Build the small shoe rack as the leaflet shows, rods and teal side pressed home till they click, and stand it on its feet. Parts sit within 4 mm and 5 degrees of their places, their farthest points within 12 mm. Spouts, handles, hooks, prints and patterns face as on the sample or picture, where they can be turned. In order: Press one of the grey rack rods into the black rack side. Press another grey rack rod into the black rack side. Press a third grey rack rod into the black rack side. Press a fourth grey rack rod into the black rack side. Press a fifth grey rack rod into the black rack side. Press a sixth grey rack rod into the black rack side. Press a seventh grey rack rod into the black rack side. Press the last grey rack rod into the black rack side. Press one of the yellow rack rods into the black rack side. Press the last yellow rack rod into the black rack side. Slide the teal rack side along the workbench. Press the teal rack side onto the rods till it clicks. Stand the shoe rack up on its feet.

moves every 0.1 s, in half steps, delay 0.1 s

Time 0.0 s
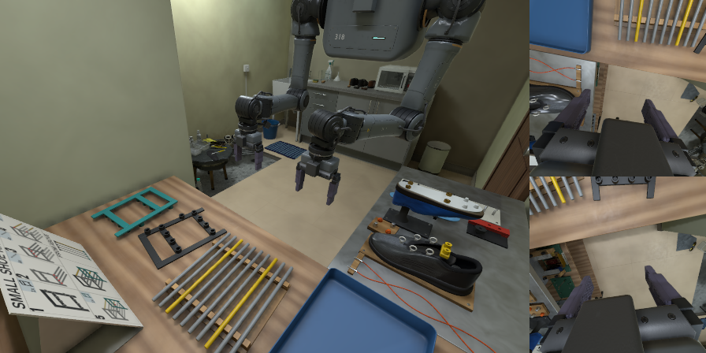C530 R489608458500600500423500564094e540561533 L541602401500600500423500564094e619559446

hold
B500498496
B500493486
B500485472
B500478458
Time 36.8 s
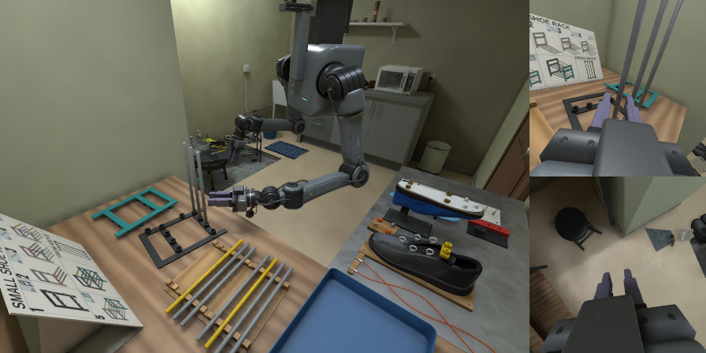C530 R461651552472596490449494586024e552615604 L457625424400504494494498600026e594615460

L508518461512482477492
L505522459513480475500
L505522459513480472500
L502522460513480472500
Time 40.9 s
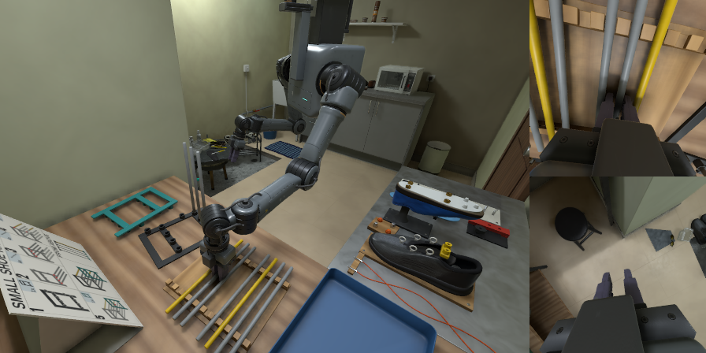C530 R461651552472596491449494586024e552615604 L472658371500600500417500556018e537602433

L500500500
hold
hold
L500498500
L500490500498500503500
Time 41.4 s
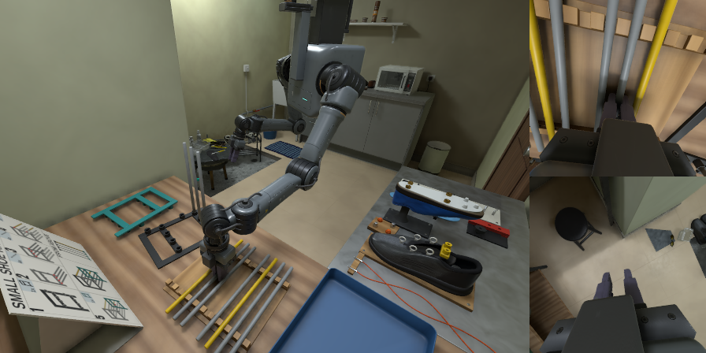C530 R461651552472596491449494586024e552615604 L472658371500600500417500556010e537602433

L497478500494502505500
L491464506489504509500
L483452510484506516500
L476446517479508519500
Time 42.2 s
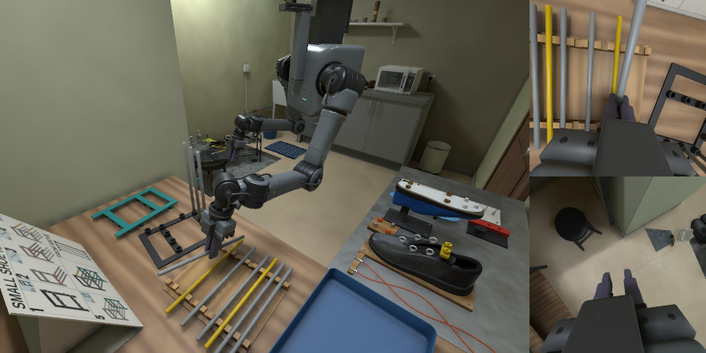C530 R460651552472596491449494586024e552615604 L466641376477595478423496564010e544610443

L479452526477512525500
L482456529477514528500
L486460530479514529500
L487464532482516529500e564510499
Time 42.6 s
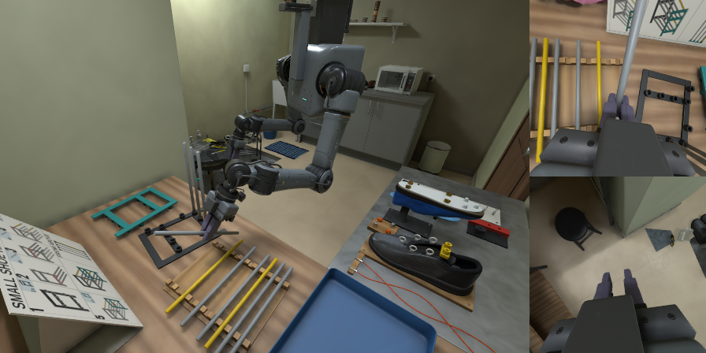C530 R461651552472596490449494586024e552615604 L460629384454581464432493573010e555614447

L490466532483518527500
L491470533485518528500
L493472534485518528500
L493474537485520528500
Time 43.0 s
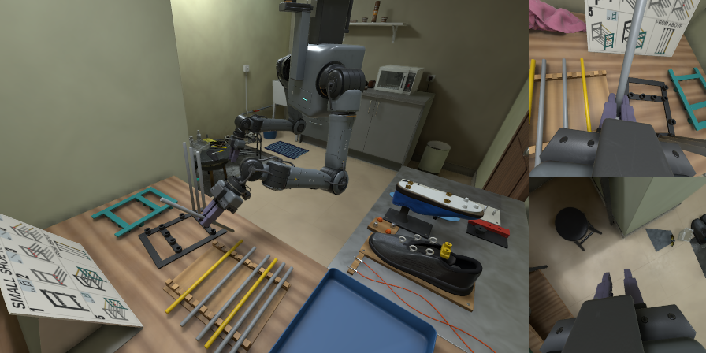C530 R461651552472596490449494586024e552615604 L458622391433564462444490582010e569616447

L493476537485520528500
L496478536485520528500
L498478538486520530500
L499480539486522530500
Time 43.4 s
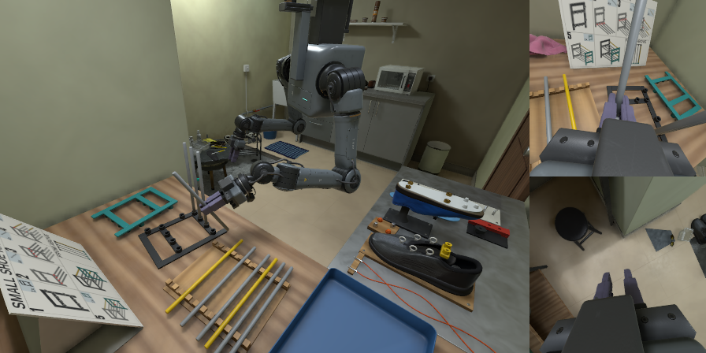C530 R461651552472596490449494586024e552615604 L457616399416543467460490591010e582616450

L499482539486522527500
L499484539487522528500
L499490539487524528500
L499496539489524526500
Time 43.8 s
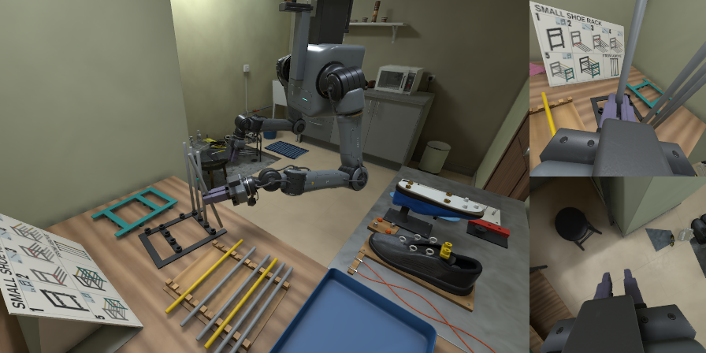C530 R461651552472596491449494586024e552615604 L457613408404520480478493597010e590615454

L499500539490522525500
L497510532490518520500
L494518523492514514500
L493518513496508509500
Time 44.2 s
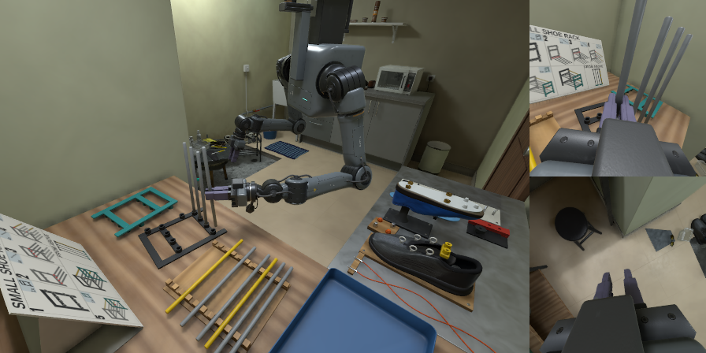C530 R461651552472596491449494586024e552615604 L456614416400503494494498600010e593614454

L495514504
L497508500
hold
L500502500
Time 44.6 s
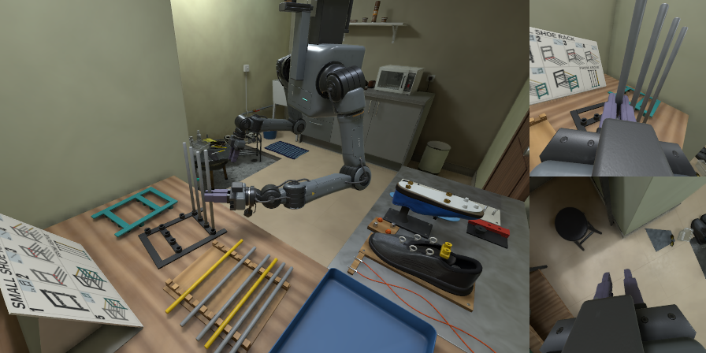C530 R461651552472596491449494586024e552615604 L455617417400500496496500600010e592615454

hold
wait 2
L498504499
L497510498
L498520499
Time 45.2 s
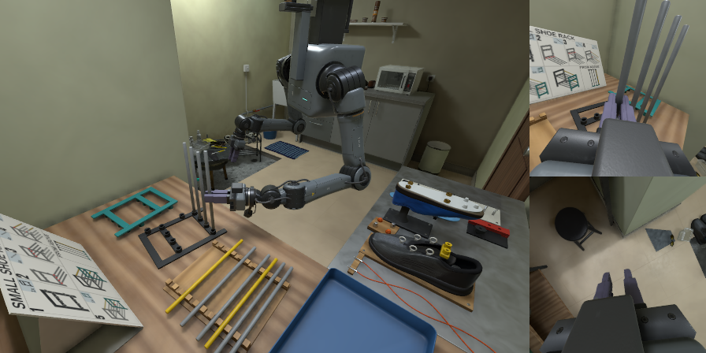C530 R461651552472596491449494586024e552615604 L455618417400500496496499600010e592615454

L498526499
L502530501
L503528502
L505528503
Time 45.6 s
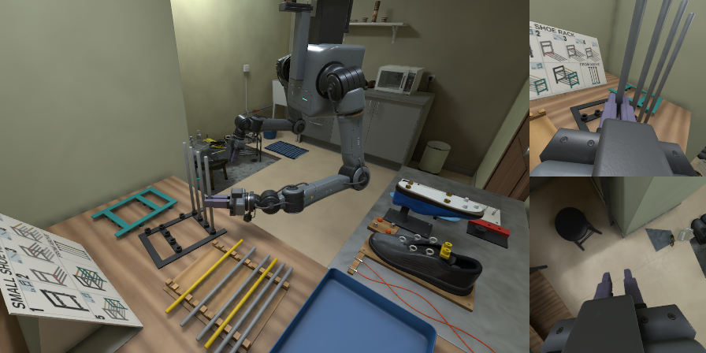C530 R461651552472596490449494586024e552615604 L455622417400499496496500600010e592615454

L507530505
hold
hold
hold
